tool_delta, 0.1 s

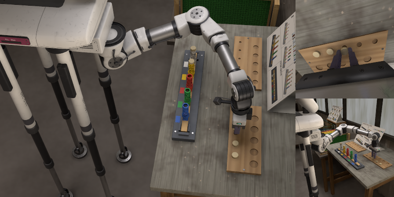R 242 1422 971, 0 100 0, 15 0 99, 22. Base. Camera 2352, -6 78 62, 100 7 0

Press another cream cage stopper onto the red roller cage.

R508508452500500500490 B500500500
